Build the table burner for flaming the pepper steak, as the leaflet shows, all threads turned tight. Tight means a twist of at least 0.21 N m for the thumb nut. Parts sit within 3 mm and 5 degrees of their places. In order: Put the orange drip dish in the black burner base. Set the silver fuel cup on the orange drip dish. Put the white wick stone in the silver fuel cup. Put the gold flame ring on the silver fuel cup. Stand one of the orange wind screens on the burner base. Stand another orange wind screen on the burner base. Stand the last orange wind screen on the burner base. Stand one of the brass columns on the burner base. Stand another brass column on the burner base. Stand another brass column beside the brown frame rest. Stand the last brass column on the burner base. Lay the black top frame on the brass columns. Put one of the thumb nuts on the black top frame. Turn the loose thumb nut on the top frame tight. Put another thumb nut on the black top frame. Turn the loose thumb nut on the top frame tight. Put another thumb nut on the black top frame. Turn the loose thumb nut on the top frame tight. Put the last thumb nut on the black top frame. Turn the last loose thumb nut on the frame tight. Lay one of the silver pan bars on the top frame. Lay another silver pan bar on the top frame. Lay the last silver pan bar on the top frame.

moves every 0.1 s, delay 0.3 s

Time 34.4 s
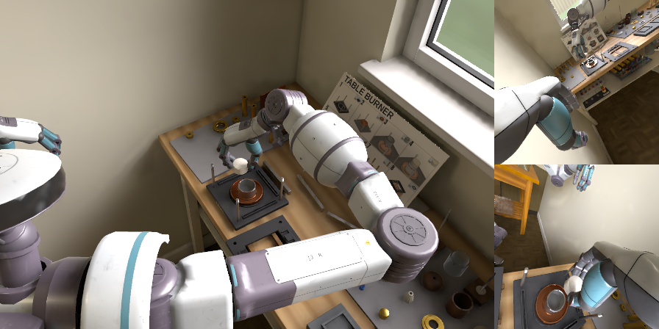C549 R497742461500600500403500523037t521529653i534586654m509586654e574686358 L364712438500600500412500452058t521481653i530403654m506403655e266735392

R499506500
R500500500
hold
hold
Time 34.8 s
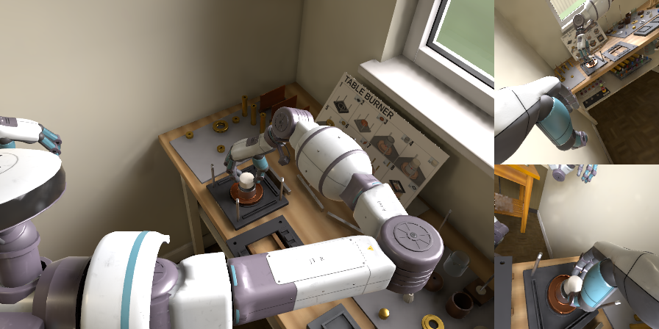C549 R499752459500600500403500524037t521529653i534586654m509586654e574687357 L364712439500600500412500452058t521481653i530403654m506403655e266734392

hold
R500504500
R500508500
R500510500
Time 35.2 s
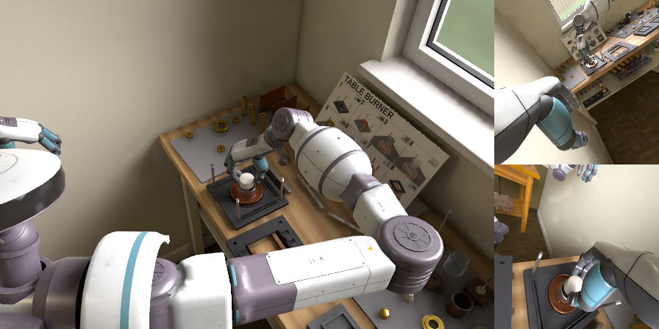C549 R500752459500600500403500524037t521529653i534586654m509586654e574687357 L364712439500600500412500452058t521481653i530403654m506403655e266734392

R500507500501500499500
R500504500
R500501500500500500500
hold
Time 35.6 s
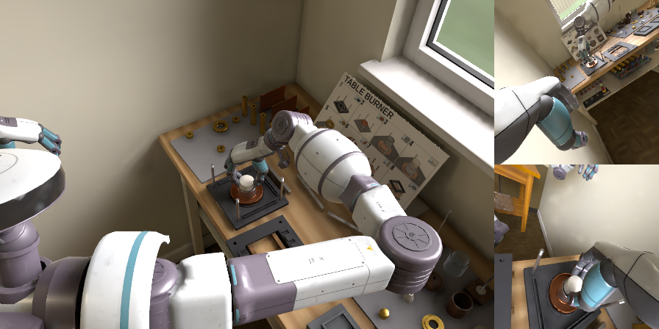C549 R500755459500600500403500524037t521529653i534586654m509586654e574688358 L364712439500600500412500452058t521481653i530403654m506403655e266734392

hold
hold
R500503500
R500505500
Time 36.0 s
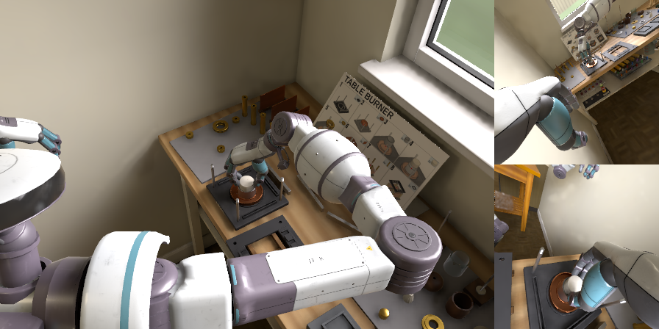C549 R500755459500600500403500524037t521529653i534586654m509586654e574688358 L364712439500600500412500452058t521481653i530403654m506403655e266734392

R500505500
hold
hold
hold
R500499499t501505500i500497500m500498500
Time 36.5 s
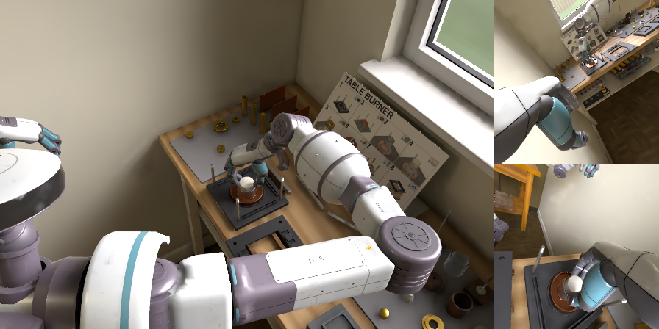C549 R500757459500600500403500524037t521529653i534586654m509586654e574688358 L364712439500600500412500452058t521481653i530403654m506403655e266734392

Rt499500500i500499500m500499500
R500499500t500499500i500501500m500501500
hold
Rt500500499i500502500m500502500
R500498500t500499500
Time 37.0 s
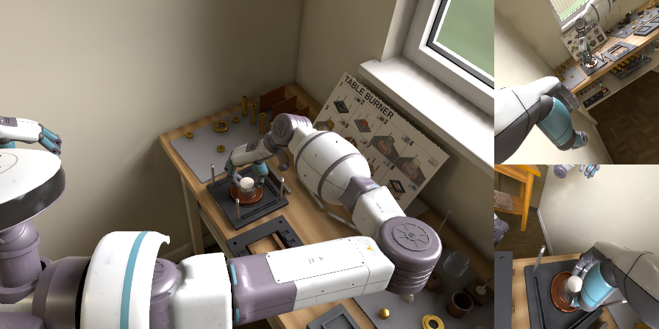C549 R500757459500600500403500524039t521527653i534586655m509587654e574688357 L364712439500600500412500452058t521481653i530403654m506403655e266734392

R500488500t500496500i500504500m500504500
R499476501t500497500
R497462506i500503500
R495455514500501500500
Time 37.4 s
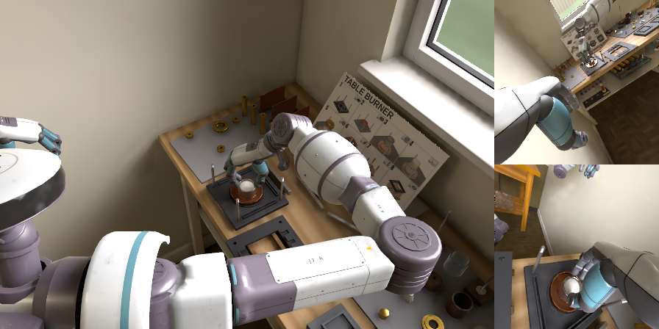C549 R500755459500600500403500524043t521526653i534589655m509589654e574688357 L364712439500600500412500452058t521481653i530403654m506403655e266734392

R490463530500502500500t500496500i500504500m500504500e492498529
R486480544500502500500t501493500i500508500m500508500e487502542
R483496554500503500500t501491500i499510500m500510500
R483505556500503500500
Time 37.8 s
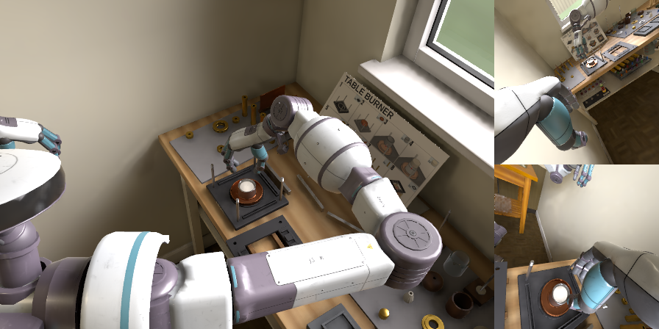C549 R498739465500600501403500526049t521523653i534592655m509593654e573686362 L364712438500600500412500452058t521481653i530403654m506403655e266734392

R483508555500503500500
R483509554500503499500i500501500
R483509555501504499500e472507547
R482509555e471505544
